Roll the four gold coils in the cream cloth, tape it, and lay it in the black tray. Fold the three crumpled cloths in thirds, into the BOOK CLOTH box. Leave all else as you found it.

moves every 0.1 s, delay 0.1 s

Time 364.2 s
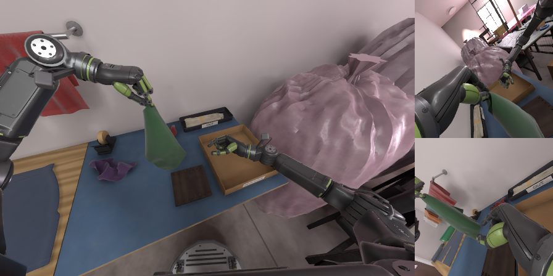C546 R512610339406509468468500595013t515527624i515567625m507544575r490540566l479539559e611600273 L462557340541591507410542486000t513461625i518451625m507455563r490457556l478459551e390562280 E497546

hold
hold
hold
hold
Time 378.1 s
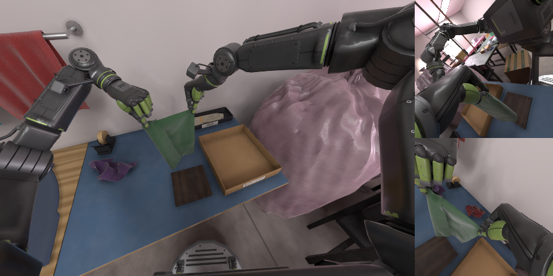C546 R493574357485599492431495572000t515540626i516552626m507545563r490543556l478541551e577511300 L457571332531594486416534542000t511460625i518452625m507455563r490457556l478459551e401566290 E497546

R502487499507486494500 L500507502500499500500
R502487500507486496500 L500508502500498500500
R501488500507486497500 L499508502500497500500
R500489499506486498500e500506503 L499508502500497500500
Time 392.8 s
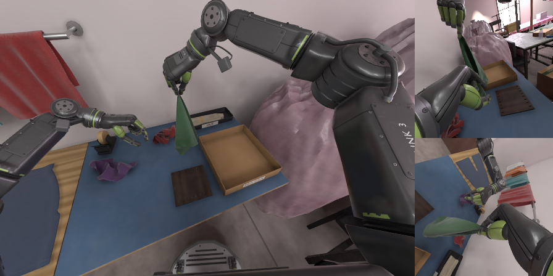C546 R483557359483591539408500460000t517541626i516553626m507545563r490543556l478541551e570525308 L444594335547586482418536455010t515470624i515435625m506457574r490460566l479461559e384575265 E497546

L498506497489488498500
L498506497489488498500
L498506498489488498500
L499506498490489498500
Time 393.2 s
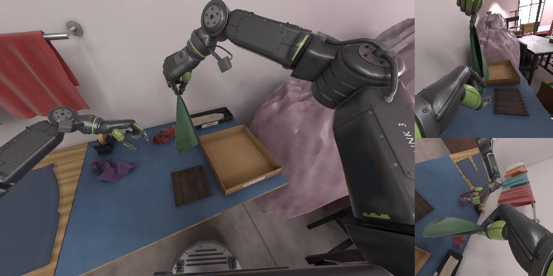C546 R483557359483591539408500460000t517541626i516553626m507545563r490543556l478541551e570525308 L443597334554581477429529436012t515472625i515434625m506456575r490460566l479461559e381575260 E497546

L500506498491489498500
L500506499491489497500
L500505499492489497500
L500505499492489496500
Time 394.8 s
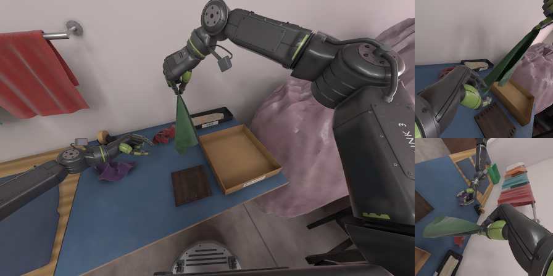C546 R483556359483591539408500460000t517541626i516553626m507545563r490543556l478541551e570525309 L446607338591542503499509400013t515472625i515434625m506456575r490460567l479461559e376576243 E497546

L507506503498486489500e508524489
L507505503499487489500e509524490
L507504502499488490500e509523491
L506504502499490492500e509521492
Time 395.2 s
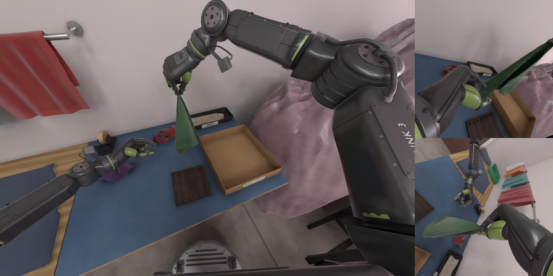C546 R483557359483591539408500460000t517541626i516553626m507545563r490543556l478541551e570525309 L449610340594527520520504402013t515472625i515434625m506456575r490460567l479461559e379585239 E497546

L505502502499492494500e509517495
L504501501499494495500e507513496
L503501501500496497500
L503501500500498498500
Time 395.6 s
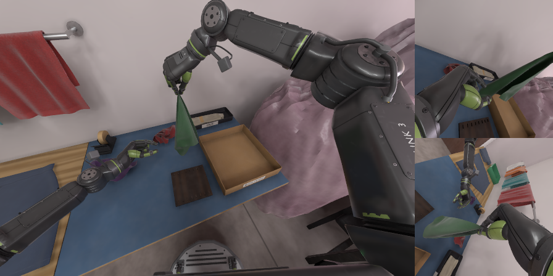C546 R483557359483591539408500460000t517541626i516553626m507545563r490543556l478541551e570525309 L450611342593519530531500405013t515472625i515434625m506456575r490460567l479461559e382592236 E497546

L502499500500499499500
hold
hold
L503498498t500498500i500501500
L506498498500499501500t501493498i501505499m500500499r500500499
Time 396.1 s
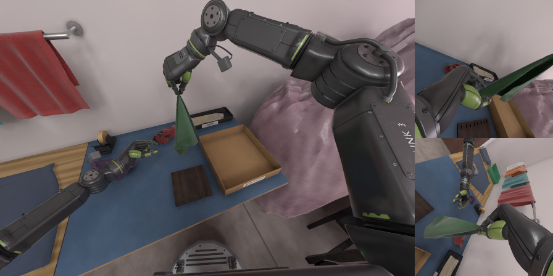C546 R483557359483591539408500460000t517541626i516553626m507545563r490543556l478541551e569525309 L451611342593517532532500405013t515472625i515434625m506456575r490460567l479461559e383594235 E497546

L511499498t500498500i500503500
L515499499500499502500t501493498i501506498
L518499499500498502500t501488497i501510497m500500497r500500497l500500498
L517498500t500499500i500501500m500500501r499500500l500500501
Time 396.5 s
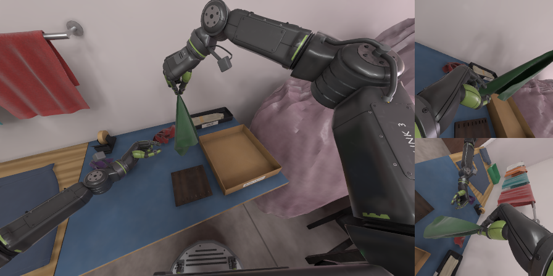C546 R483557359483591539408500460000t517541626i516553626m507545563r490543556l478541551e570525309 L455611342593519533533500406006t515468624i516438625m506456574r490460566l479461559e382592238 E497546

L518499500499499501500t500497499i500503499m500500499r500500499l500500499
L517500501t499509502i499494502m500500502r500500502l500500501
L516499502
L517499504500500501500i499495502
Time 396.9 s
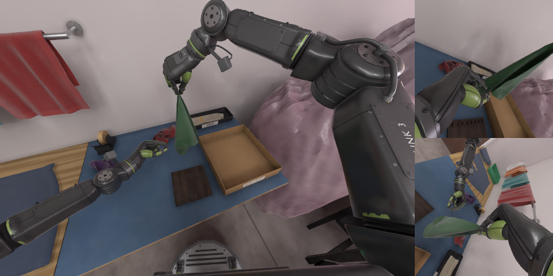C546 R483557359483591539408500460000t517541626i516553626m507545563r490543556l478541551e569525309 L462611343592520535535500407000t516463623i516442624m506456573r490460565l479461559e382589244 E497546

L517500505
L517501505
L516502505
L514501505
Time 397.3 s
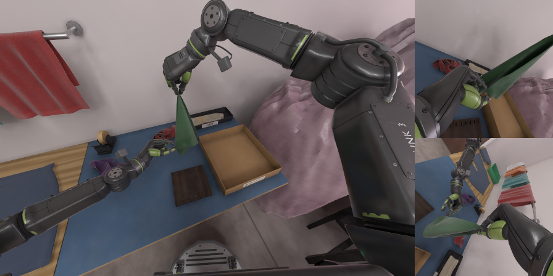C546 R483557359483591539408500460000t517541626i516553626m507545563r490543556l478541551e569525309 L469612345591521535536500407008t515470624i515437625m506456574r490460566l479461559e384590251 E497546

L510501504
L507500502
hold
hold
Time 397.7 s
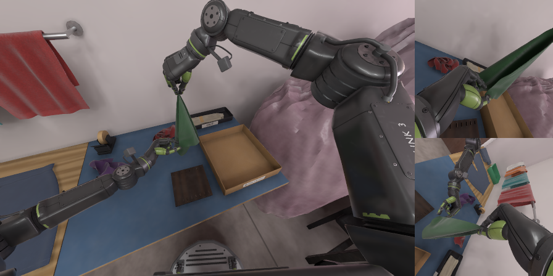C546 R483557359483591539408500460000t517541626i516553626m507545563r490543556l478541551e569525308 L473613347591521535536500407008t515470624i515437626m506456574r490460566l479461559e386591254 E497546

L501499499
hold
hold
hold
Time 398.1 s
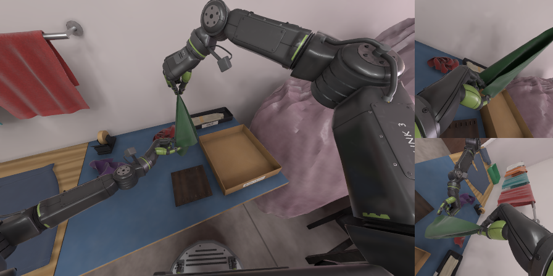C546 R483557359483591539408500460000t517541626i516553626m507545563r490543556l478541551e569525309 L473613347591521535536500407008t515470624i515437626m506456574r490460566l479461559e386591255 E497546

hold
hold
hold
hold
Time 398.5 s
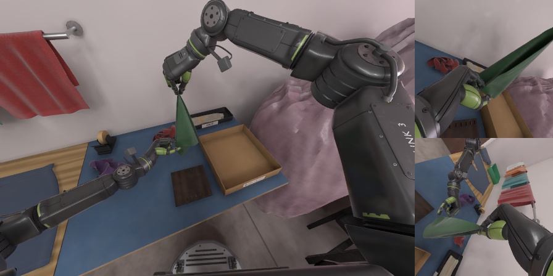C546 R483557359483591539408500460000t517541626i516553626m507545563r490543556l478541551e569525309 L473613347591521535536500407008t515470624i515437626m506456574r490460566l479461559e386591255 E497546

hold
hold
hold
hold
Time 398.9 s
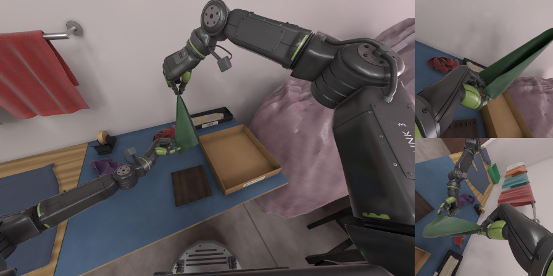C546 R483557359483591539408500460000t517541626i516553626m507545563r490543556l478541551e569525309 L473613347591521535536500407008t515470624i515437626m506456574r490460566l479461559e386591255 E497546

hold
hold
hold
hold
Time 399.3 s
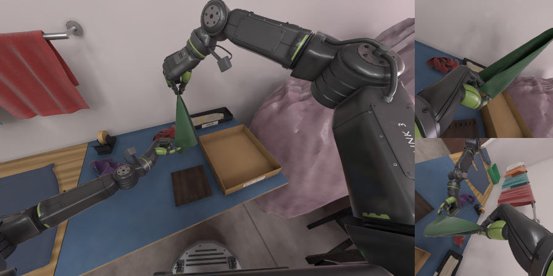C546 R483557359483591539408500460000t517541626i516553626m507545563r490543556l478541551e569525309 L473613347591521535536500407008t515470624i515437626m506456574r490460566l479461559e386591255 E497546

hold
hold
hold
hold
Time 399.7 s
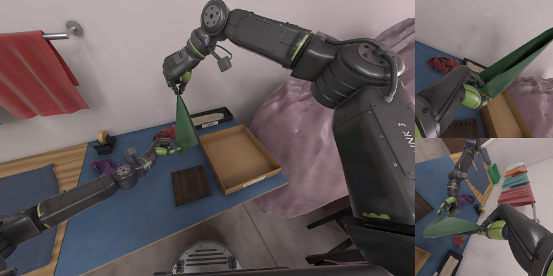C546 R483557359483591539408500460000t517541626i516553626m507545563r490543556l478541551e569525309 L473613347591521535536500407008t515470624i515437626m506456574r490460566l479461559e386591255 E497546

hold
hold
hold
hold
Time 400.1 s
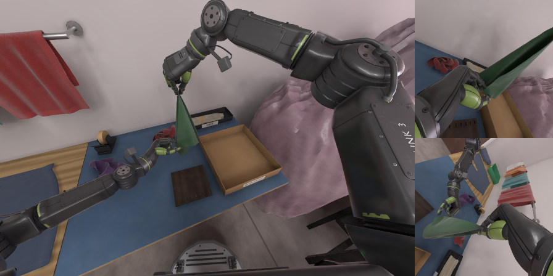C546 R483557359483591539408500460000t517541626i516553626m507545563r490543556l478541551e569525309 L473613347591521535536500407008t515470624i515437626m506456574r490460566l479461559e386591255 E497546

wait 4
Lt500495500i500505500
hold
Lt500495500i501506500
Lt500496500i501506500
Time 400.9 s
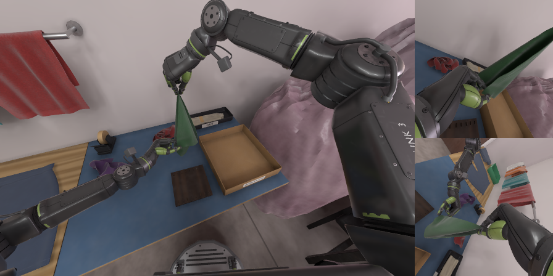C546 R483557359483591539408500460000t517541626i516553626m507545563r490543556l478541551e569525309 L473613347591521535536500407003t515466624i516440626m506456574r490460566l479461559e386591255 E497546

Lt500496500i501506500
Lt500496500i501506500
Lt500496500i501506499
Lt500496500i501506499
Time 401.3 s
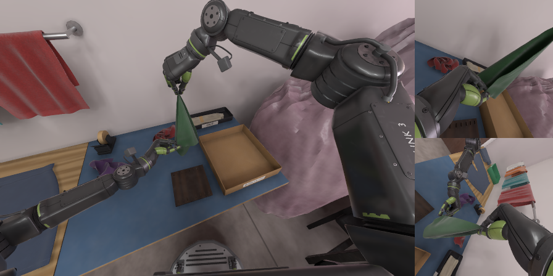C546 R483557359483591539408500460000t517541626i516553626m507545563r490543556l478541551e569525309 L473613347591521535536500407000t515462624i517447626m506456574r490460566l479461559e386591255 E497546

Lt500494500
Lt500493499
Lt500494498
Lt501487495i502514495m500500498r500499498l500500499
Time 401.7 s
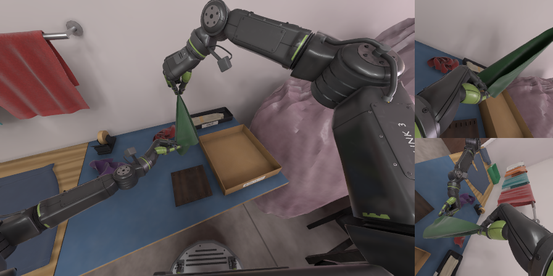C546 R483557359483591539408500460000t517541626i516553626m507545563r490543556l478541551e569525309 L473613347591521535536500407000t515461626i517447626m506456574r490460566l479461559e386591255 E497546

Lt502480491i503521491m500500497r500500497l501500497
Lt502477490i503522490m500500497r500500497
Lt502478491m500500497r500500497l501499497
Lm500500497r500500497
